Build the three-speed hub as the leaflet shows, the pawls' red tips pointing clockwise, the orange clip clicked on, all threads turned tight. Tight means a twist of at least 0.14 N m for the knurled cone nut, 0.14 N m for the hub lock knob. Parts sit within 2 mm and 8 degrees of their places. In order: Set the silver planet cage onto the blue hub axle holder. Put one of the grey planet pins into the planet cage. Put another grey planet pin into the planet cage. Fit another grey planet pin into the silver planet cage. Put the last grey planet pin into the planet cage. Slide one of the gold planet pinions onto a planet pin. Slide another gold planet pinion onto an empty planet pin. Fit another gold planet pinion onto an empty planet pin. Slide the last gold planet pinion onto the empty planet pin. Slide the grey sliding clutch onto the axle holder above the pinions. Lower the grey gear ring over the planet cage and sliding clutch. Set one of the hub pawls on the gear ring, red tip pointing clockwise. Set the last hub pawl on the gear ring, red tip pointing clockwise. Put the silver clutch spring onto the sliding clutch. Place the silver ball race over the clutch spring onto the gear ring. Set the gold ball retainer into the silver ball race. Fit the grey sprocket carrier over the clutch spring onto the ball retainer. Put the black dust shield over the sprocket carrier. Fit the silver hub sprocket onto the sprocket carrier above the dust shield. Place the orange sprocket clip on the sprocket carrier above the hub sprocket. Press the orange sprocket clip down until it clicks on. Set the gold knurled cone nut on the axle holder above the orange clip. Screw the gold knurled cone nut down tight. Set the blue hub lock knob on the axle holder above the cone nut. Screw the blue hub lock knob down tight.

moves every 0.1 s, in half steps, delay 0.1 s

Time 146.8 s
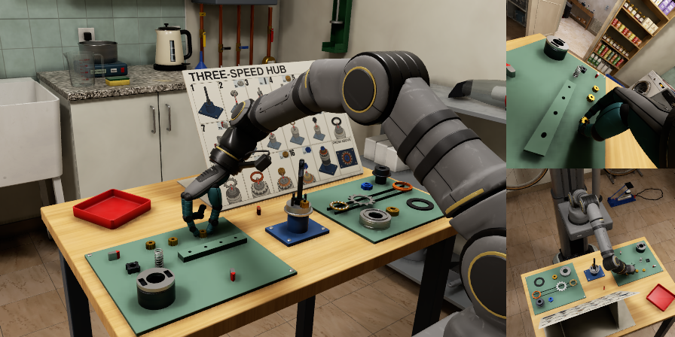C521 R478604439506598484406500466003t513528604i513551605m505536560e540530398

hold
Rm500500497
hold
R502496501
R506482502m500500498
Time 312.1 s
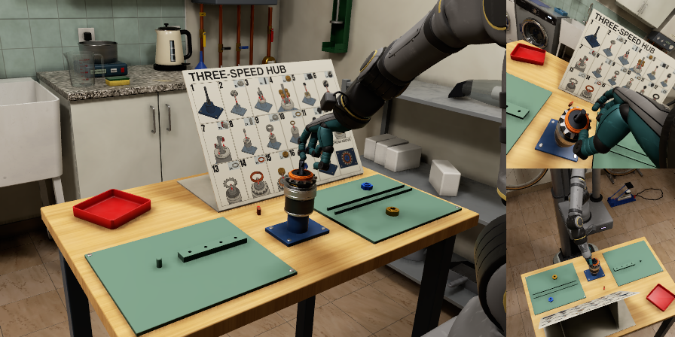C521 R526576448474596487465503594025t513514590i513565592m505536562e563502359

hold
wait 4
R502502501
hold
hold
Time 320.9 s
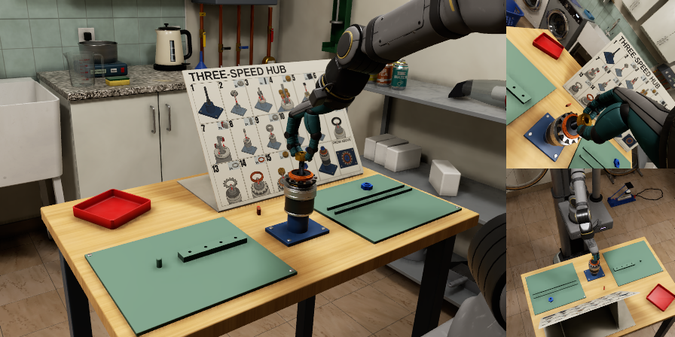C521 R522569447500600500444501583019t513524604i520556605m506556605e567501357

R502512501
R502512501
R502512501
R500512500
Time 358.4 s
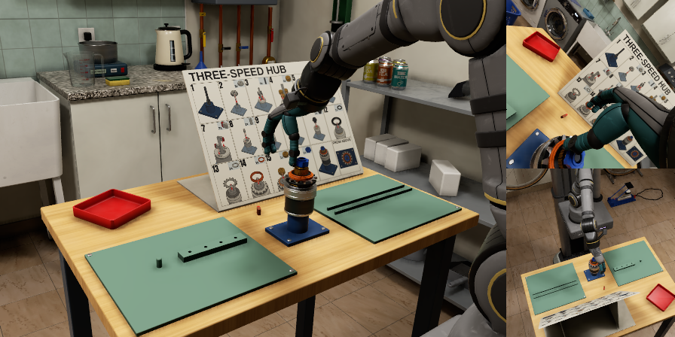C521 R514573456500600499444501583061t523501604i520574605m505575605e555504366

R540502503t491507500
R539502488t488502500
R531504474t486495500
R516504466t485488500
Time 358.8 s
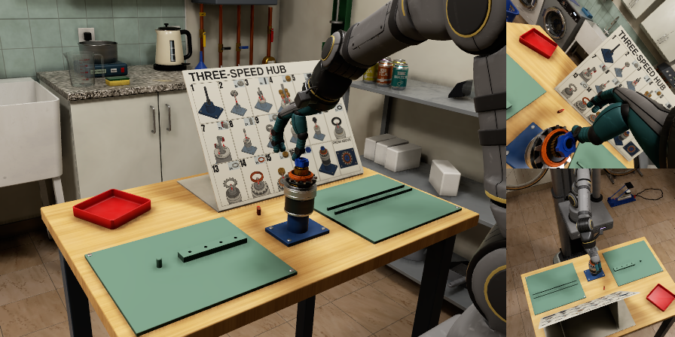C521 R518572457500600500445500583042t519520604i520574605m505575605e557503365

R501504464t488481500
R485504471t496477500
R472502484t502480499
R468502504t506488500
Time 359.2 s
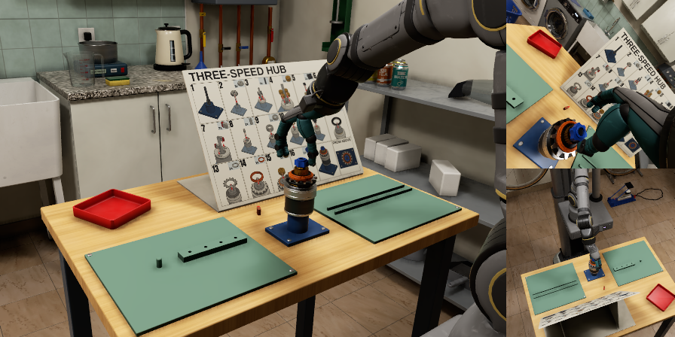C521 R518573451500600500444500583059t502503603i520574605m505575605e560502361

R470500519t507494500
R481500531t507500501
R491500535t506505501
R507500535t503509501
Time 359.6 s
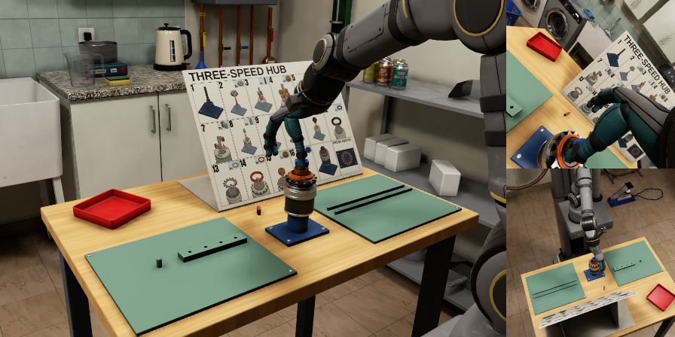C521 R514573453500600499444501583071t514491603i520574605m505575605e557503363

R521500531t497512501
R533500517t493511501
R539500504t490510501
R540502490t487509501
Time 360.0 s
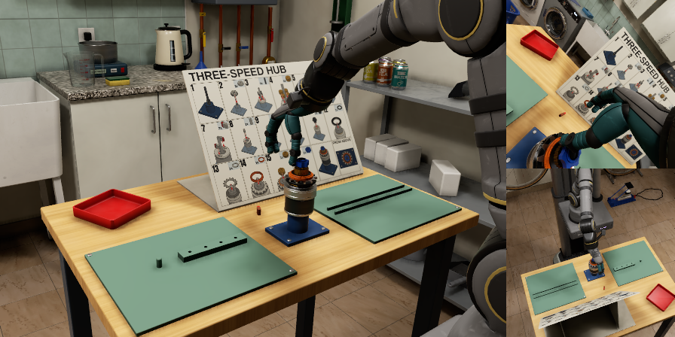C521 R516573456500600499445501583060t529502603i520574605m505575605e556504365

R535502480t483506501
R524502475t479501501
R511504475t476495501
R496504480t475489500
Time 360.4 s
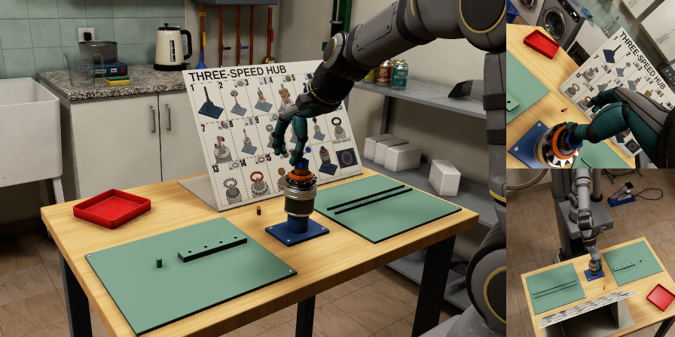C521 R518573452500600499445500583050t526512604i520574605m505575605e560502362

R484504491t476491499
R474500509t477497497
R473500522
R484500534t488504498
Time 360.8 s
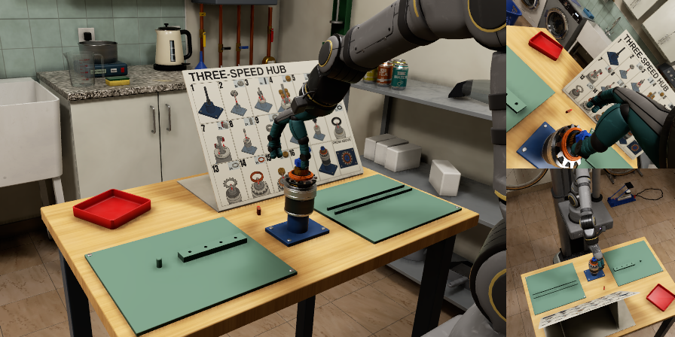C521 R515573451500600499444501583065t505496603i520574605m505575605e558502362

R493500542t492509499
R508498543t494514499
R519498540t492518500
R535500527t486519499
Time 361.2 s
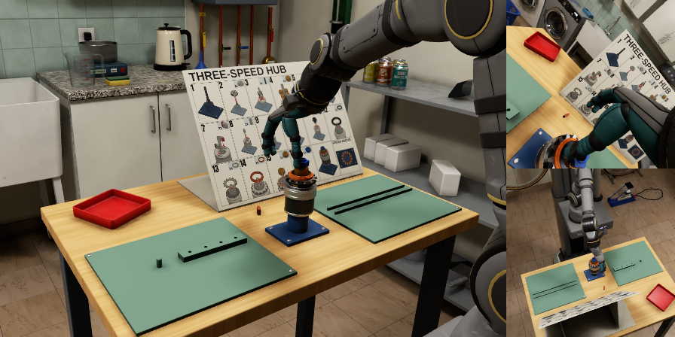C521 R513573455500600499445501583066t517496604i520574605m505575605e556504365

R545500509t481515498
R545502491t478508497
R526500472t496497500
R507500467t508492502
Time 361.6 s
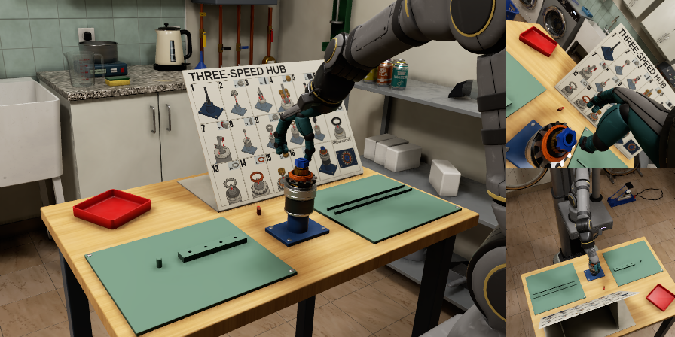C521 R519573456500600500445500583049t501513602i520574605m505575605e557503365

R496500468t511492502
R493500471t509494501
R497500473t507497501
R500500482t506499501
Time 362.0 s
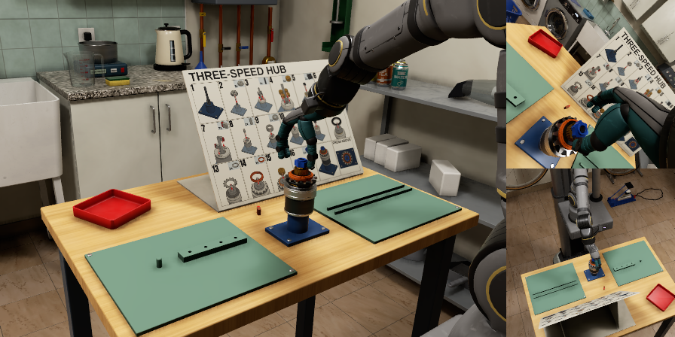C521 R519573450500600500444500583058t512504604i520574605m505575605e562502360

Rt502500500
Rt500501500
hold
Rt499500500
R500500503
R499498510
R494498519
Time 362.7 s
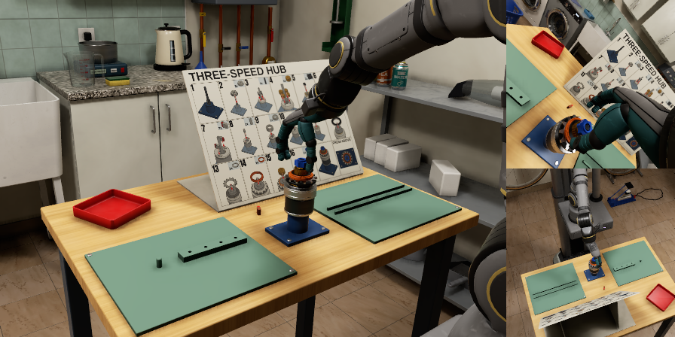C521 R519573449500600500444500583058t513504605i520574605m505575605e563501360

R486498517
R475500510
R471500512
R472500521
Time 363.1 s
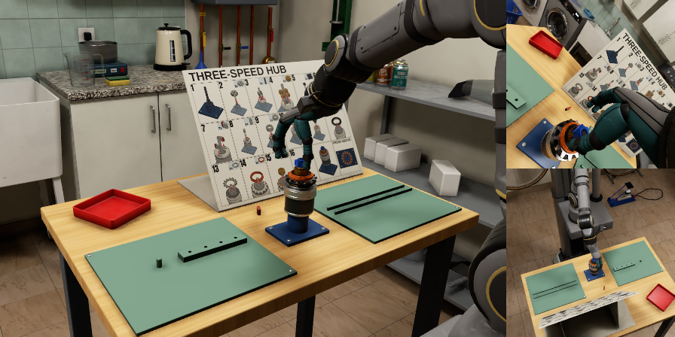C521 R517573451500600499444501583060t513502604i520574605m505575605e561502361

R481500531t500505500
R493500536t498507500
R508500536
R522500529t494508500
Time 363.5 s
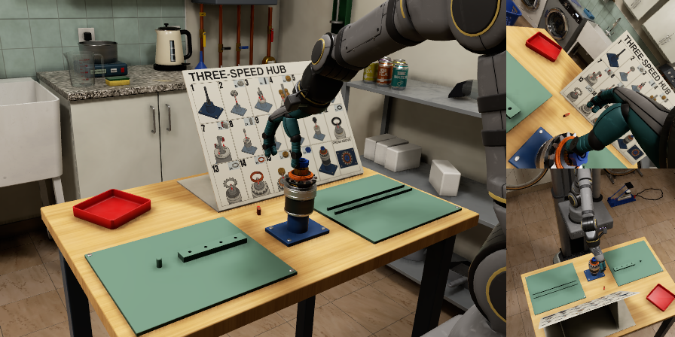C521 R513573455500600499444501583061t519501604i520574605m505575605e556504365

R534500516t490507500
R538500501
R536500483t490498500
R525502471t493493500
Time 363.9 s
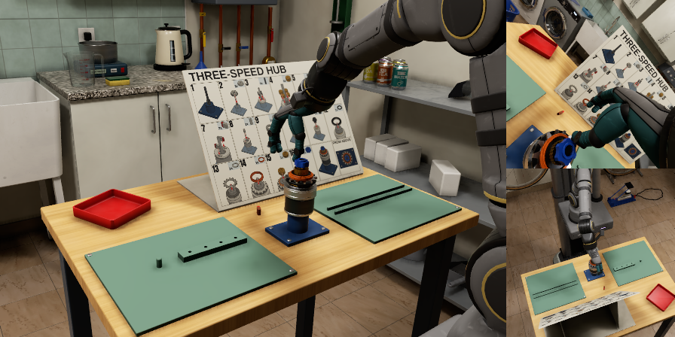C521 R518573457500600500444500583048t512514604i520574605m505575605e558503365

R511502465t496490500
R495500466t500491500
R480500477t503493500
R471500491t505496500
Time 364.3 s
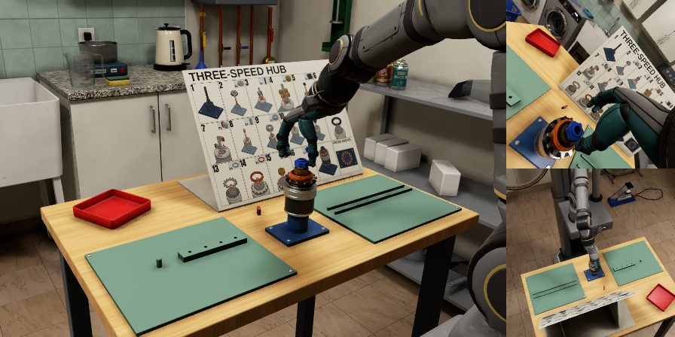C521 R519573452500600500444500583058t506504604i520574605m505575605e561502361

R468500507t505498501
R472500521t505501501
R481500531t505504501
R492500538t504509501e469510521
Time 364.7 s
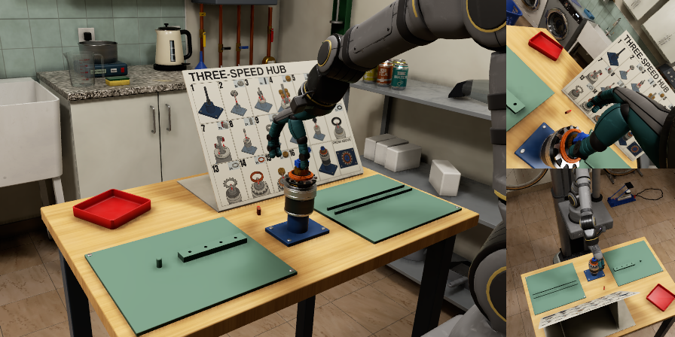C521 R515573452500600499444501583067t510495604i520574605m505575605e559502363

R507500535t500511501
R521500528t495512501
R534500516t493511501
R541502504t491508500
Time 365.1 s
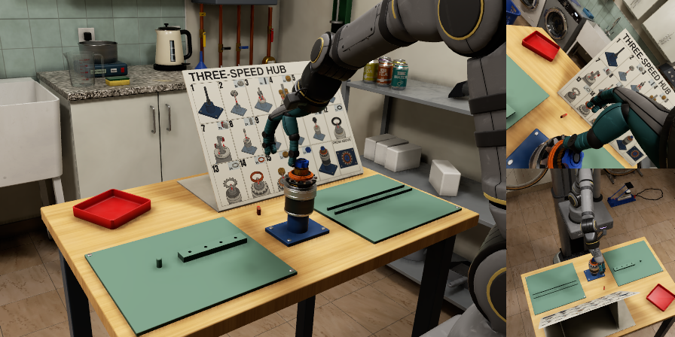C521 R514573456500600499444501583061t523501604i520574605m505575605e555504366

R539504488t489502500
R529504475t487495500
R516504466t485488500
R501504464t488481500
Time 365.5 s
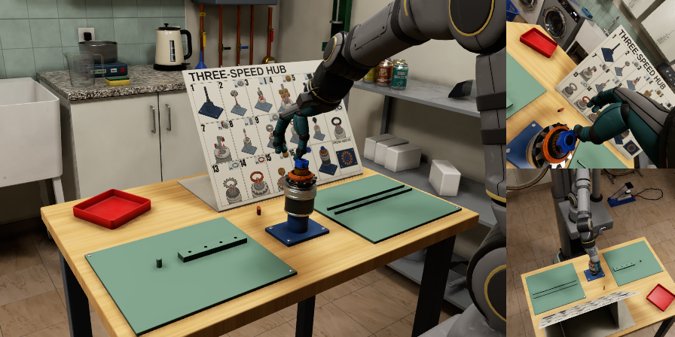C521 R519573456500600500444500583040t516522603i520574605m505575605e558503364

R485504471t495476500
R472502484t501479499
R466502503t505487499
R470502519t507494500
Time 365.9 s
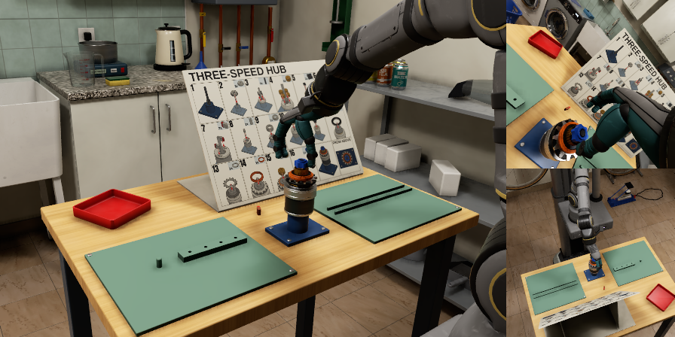C521 R518573451500600500444500583062t502500603i520574605m505575605e560502361

R482500530t508499501
R490500536t509505502
R506500536t505510502
R519500530t499513501
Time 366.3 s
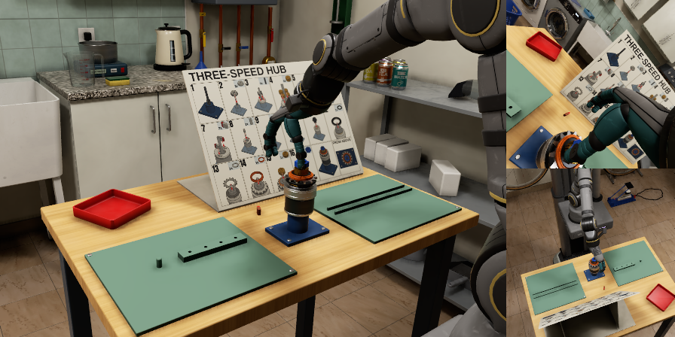C521 R514573454500600499444501583072t516490603i520574605m505575605e556503364

R533500517t494513501
R539500504t492511501
R539502491t487509501
R535502480t484505501
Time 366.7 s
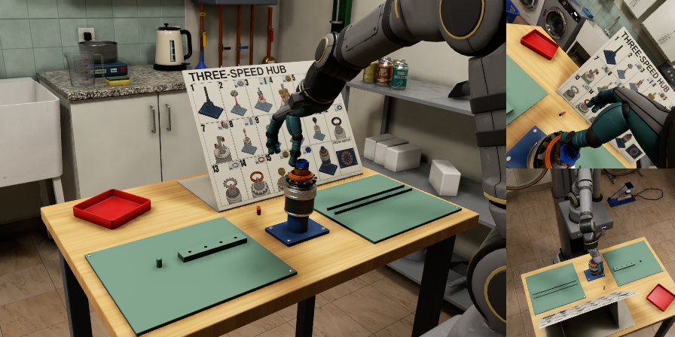C521 R516573456500600499444501583059t529503603i520574605m505575605e556504366

R522504474t480501501
R511504475t477494501
R496504480t475488501
R484504491t477489499
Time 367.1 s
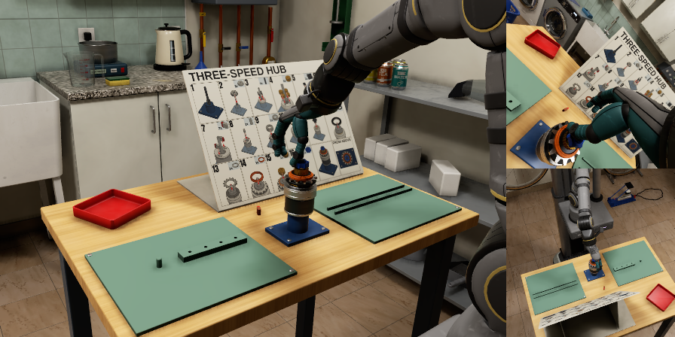C521 R518573452500600499445500583048t526514604i520574605m505575605e560502362

R475502508t477495497
R476500522t483499497
R484498534
R496498541t490507499
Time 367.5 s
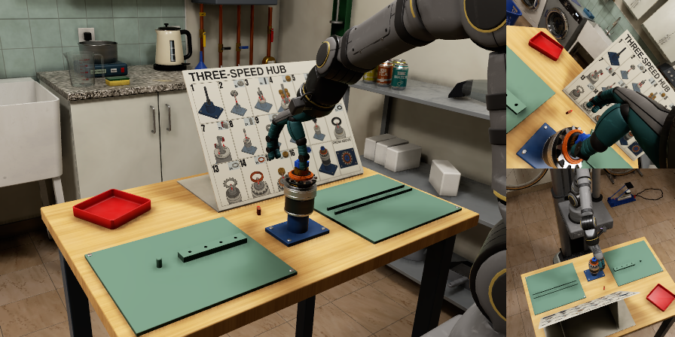C521 R514574452500600499444501583067t507495603i520574605m505575605e557503363

R508498543t492512499
R522498539t490516500
R536498526t485518499
R546500508t480515498
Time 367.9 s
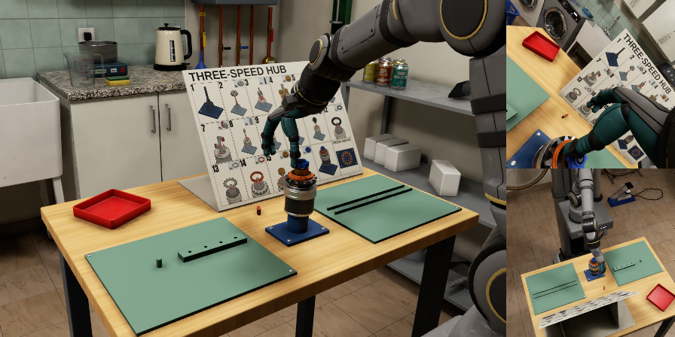C521 R513573456500600499445501584065t519497604i520574605m505575605e555504366

R546502492t478510498
R531502474t484499497
R507498467t504494501
R496500468t511492502
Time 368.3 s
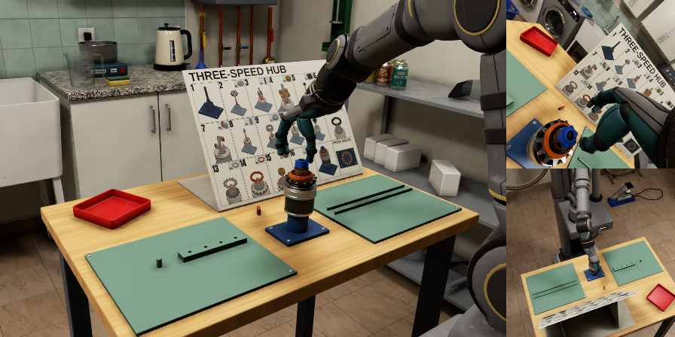C521 R520574455500600500444500583050t500512602i520574605m505575605e559503364

R495500472t512493502
R497500473t509496501
R500500482t507498501
Rt502499501
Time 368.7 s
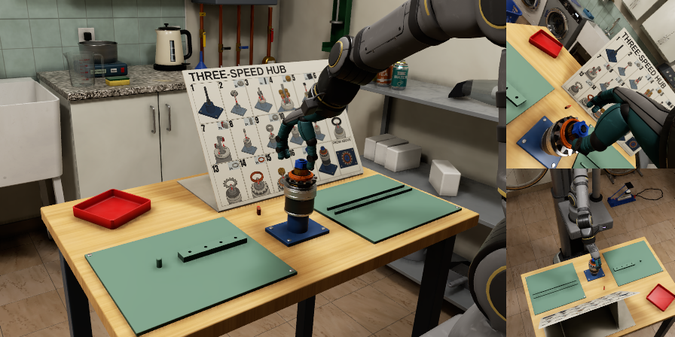C521 R519574450500600500444500583058t511504604i520574605m505575605e562501360

hold
Rt499501500
hold
R502500501500498500500i500498500m500497500
R503500500500484500500t500506500i500492500m500492500
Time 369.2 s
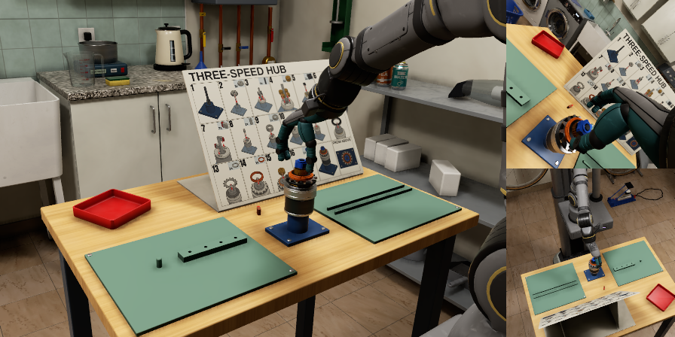C521 R519574449500600500444500583058t513504605i520574605m505575605e563501359

R504500498500468500500t500511500i500488500m500488500
R505498497500456500500t500511500i500489500m500489500
R507498498500452500500t500509500i500495500m500495500
R507498498500452500500t500503500i500497500m500497500
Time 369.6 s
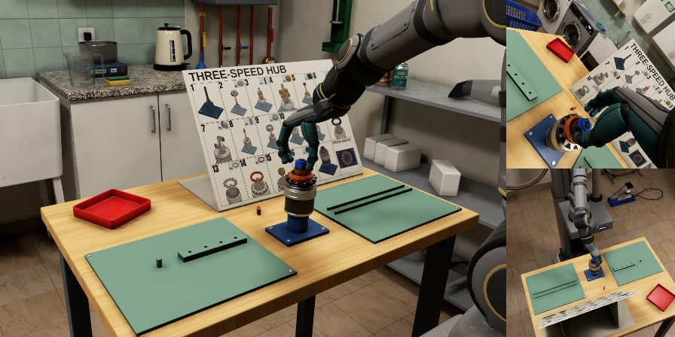C521 R520573448500600500429500571036t513514605i520563606m505563605e563501361

R506500500500452500500t500499500
R504500498500452500500t500506499i499495499m500495499
R504500498500452500500t500502500i499500500m500499500
R505500497500452500500i500501500m500501500
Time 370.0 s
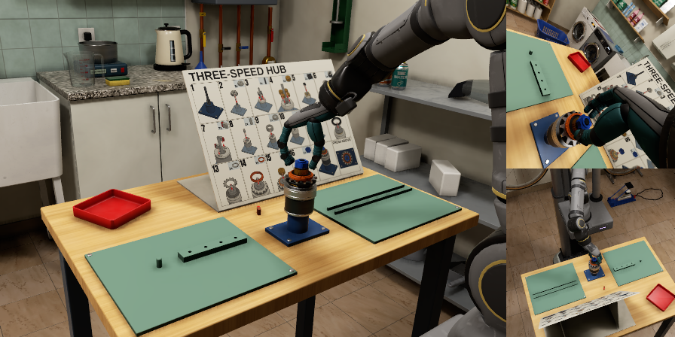C521 R521573447500600500412500547029t513518604i520559605m505559605e561502364

R507500498500456500500
R504500498500470500500
R503500500499484502500
hold
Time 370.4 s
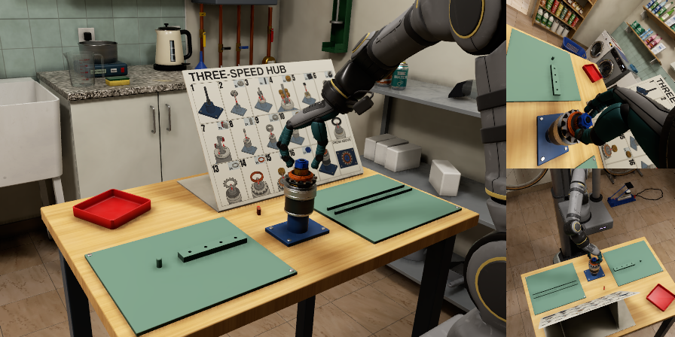C521 R522573447500600500403500525031t513518605i520561605m505561605e559504369

hold
hold
Rt500504500i500497500m500497500
Rt500506500i500492500m500492500
Rt500506500i500492500m500490500
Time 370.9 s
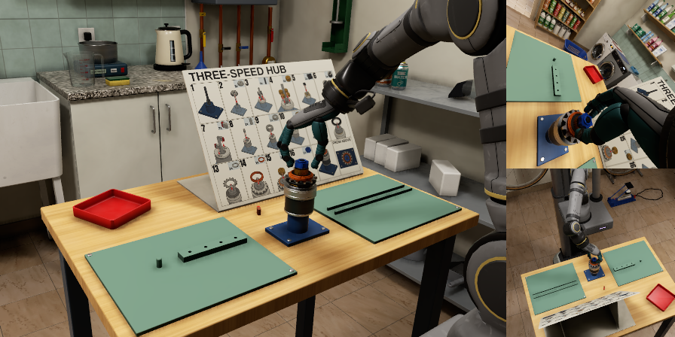C521 R522573447500600500403500524025t513521605i520558605m505558605e559504370

Rt500505500m500495500
Rt500505500i500500499m500501500
Rt501512496i499493498m500493497
Rt502524491i498487496m499487494
Rt504532484i497481493m499481491
R500500500
Ri497482493
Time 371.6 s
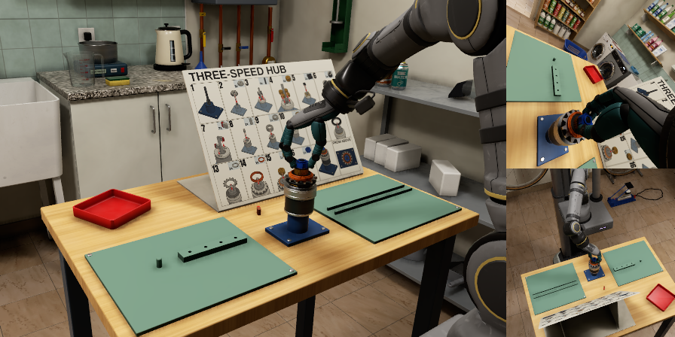C521 R522573447500600500403500524016t513526604i521554605m506555605e559504370

Rt504531485m498482492
hold
R500500500500502500500
R500500500500512500500
R499500502500522500500t504530486i496484494m501484493
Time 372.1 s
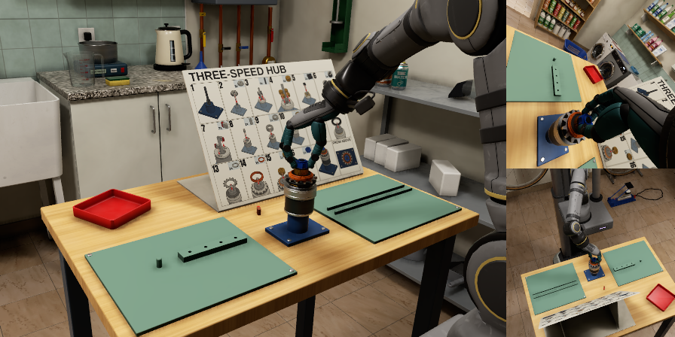C521 R522573447500600500403500524015t513526604i522553605m504554605e559504370

R500500500500530500500
R500500500500532500500t504529487
R500500500500532500500t504528488i496485495m498485493
R500500500498532499500t504527488i496486495m498485493
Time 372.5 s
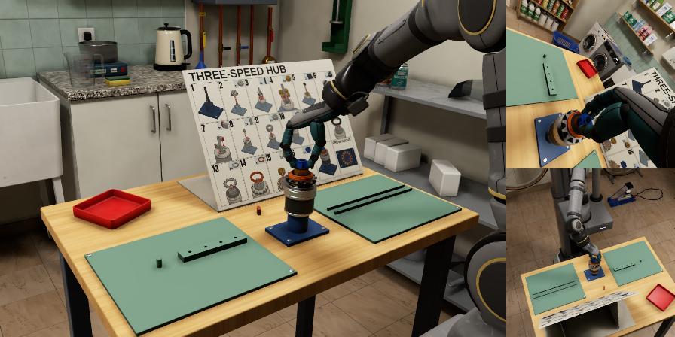C521 R522573447500600500409500541016t512525604i521553605m507554606e561503365

R500500500500532500500t504526489
R500500503500534500500t504525490i497486495m500486494
R502500501500534500500t504525490
R502500501500532500500
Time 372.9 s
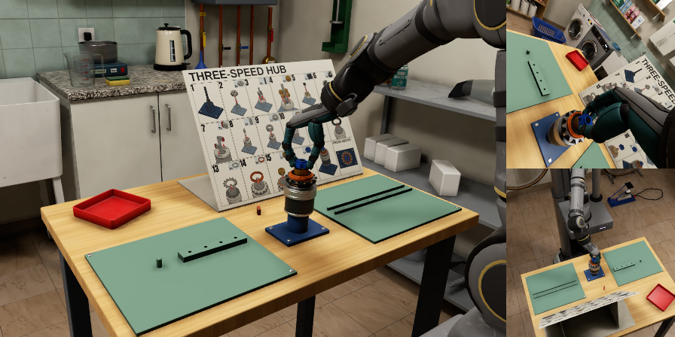C521 R522573447500600500417500556016t513525604i520554605m505554605e562502363

R502500501500532500500t503522492i498488496m500488495
R502500501500532500500t502519493i498489496m500489495
R500500500500532500500
R500500500500532500500t503522492i498487496m500488495
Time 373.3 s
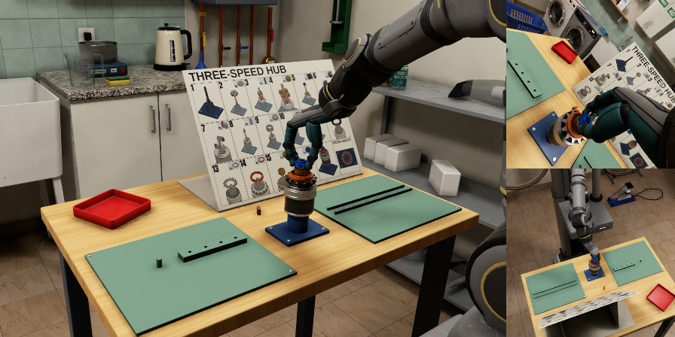C521 R522573447500600500430500571017t513525604i520554605m505554605e564501360

R500498500500532500500t503527489i498485495m500486494
R500498500500532500500t504529487i497484494m499485493
R500500500500532500500t504532484i496482493m499483492
R500500500500534500500
